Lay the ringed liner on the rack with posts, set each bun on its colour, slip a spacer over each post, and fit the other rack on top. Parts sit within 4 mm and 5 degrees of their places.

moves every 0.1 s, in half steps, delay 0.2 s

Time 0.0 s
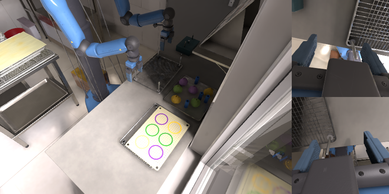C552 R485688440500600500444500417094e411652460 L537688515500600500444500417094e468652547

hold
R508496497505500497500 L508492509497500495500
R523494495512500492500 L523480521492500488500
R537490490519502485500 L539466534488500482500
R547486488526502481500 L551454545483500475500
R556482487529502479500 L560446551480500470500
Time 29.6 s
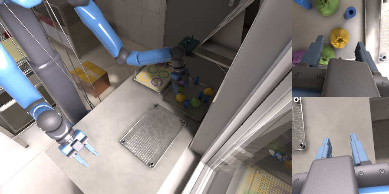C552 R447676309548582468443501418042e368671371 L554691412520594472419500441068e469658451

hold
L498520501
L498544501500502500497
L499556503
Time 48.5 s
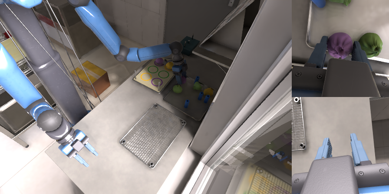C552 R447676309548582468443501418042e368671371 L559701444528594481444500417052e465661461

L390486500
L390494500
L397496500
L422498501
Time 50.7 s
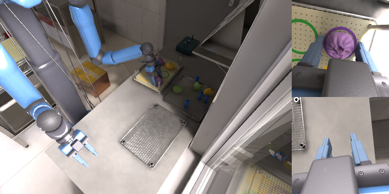C552 R447676309548582468443501418042e368671371 L520704444529594481444500417068e427671464

L503446498
L514422493
L529412486
L552422473
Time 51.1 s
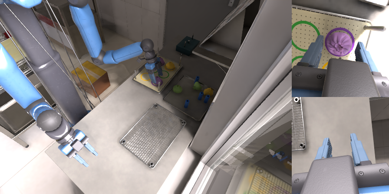C552 R447676309548582468443501418042e368671371 L521696444529594481444500417068e429671464

L574442463
L587470457
L590496455
L584524457500502500500
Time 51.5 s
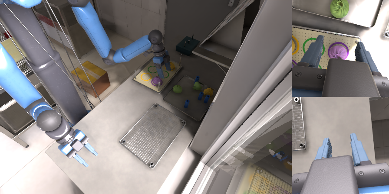C552 R447676309548582468443501418042e368671371 L534681437529594481444500417068e447668461

L572542464
L543548479
L518544491
L503526498
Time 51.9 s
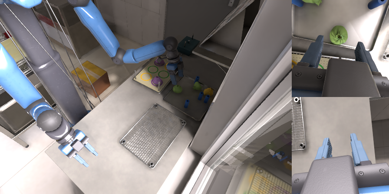C552 R447676309548582468443501418042e368671371 L551687429528594481443500418068e462663456

L500508500
hold
hold
L499522503
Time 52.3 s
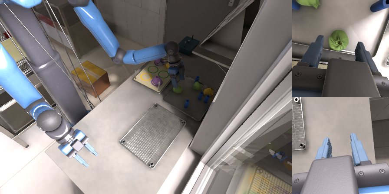C552 R447676309548582468443501418042e368671371 L552692428528594481443500418068e462663456

L499544503498498501497
L499556503
L498556501
L498546501
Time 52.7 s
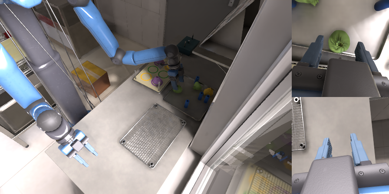C552 R447676309548582468443501418042e368671371 L552698428528594480444499417068e461663456

L500530500502500499497
L500514500
L499504498500500500497
hold
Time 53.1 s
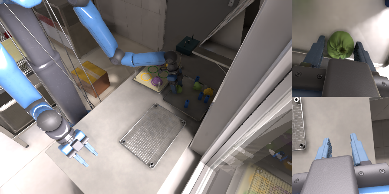C552 R447676309548582468443501418042e368671371 L552707428528594481444500417062e459664457

L500498500500500500497
hold
hold
L500498500500500500497
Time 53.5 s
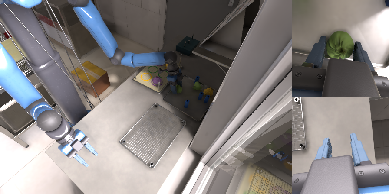C552 R447676309548582468443501418042e368671371 L552707428528594481444500417057e458664457

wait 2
L498498501
L498498501500500500497
L500498500500500500496
L500498500500500500508
L498496501
L494480509500500500508
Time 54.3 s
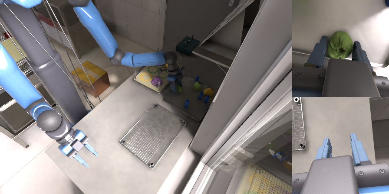C552 R447676309548582468443501418042e368671371 L552707428528594481444500417053e459664457

L487462523
L471458548
L457462569
L451472582
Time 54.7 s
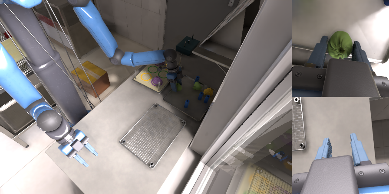C552 R447676309548582468443501418042e368671371 L551703431528594481444500417053e458665458

L447484587500500500500
L448492585
L453496578500500500508
L463496560
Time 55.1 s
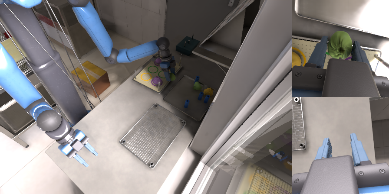C552 R447676309548582468443501418042e368671371 L540696447528594480444500417052e449668463

L474498541
L489500519
L497500507
hold
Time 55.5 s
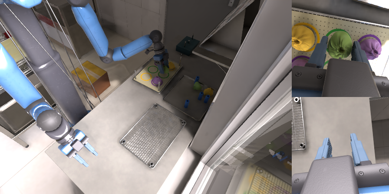C552 R447676309548582468443501418042e368671371 L532696461528594480443500417051e441670466

hold
hold
hold
L499520498
L501540497500500500508
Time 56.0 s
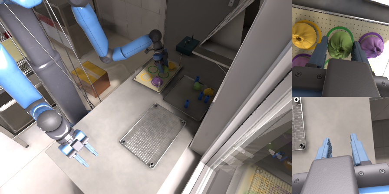C552 R447676309548582468443501418042e368671371 L532696462528594480444500417051e441670466

L502540499
L500528500500500500517
L498514501
hold
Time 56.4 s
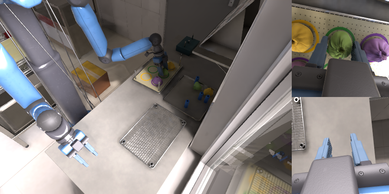C552 R447676309548582468443501418042e368671371 L532702462528594480443500417051e439670466

hold
hold
hold
L503474498
L510448493
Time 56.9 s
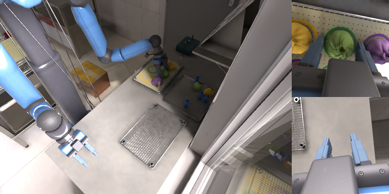C552 R447676309548582468443501418042e368671371 L532704462528594480444500417068e439670466

L531432482
L552428470500500500496
L572440457497500495500
L587458450492500488500
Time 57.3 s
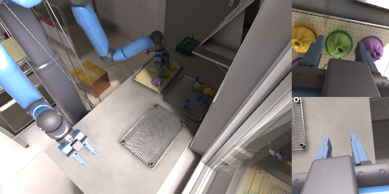C552 R447676309548582468443501418042e368671371 L535695460528594480444500417068e444669466

L594474446488500482500
L597482443485500477500
L597490443484500475500
L597496443485500477500
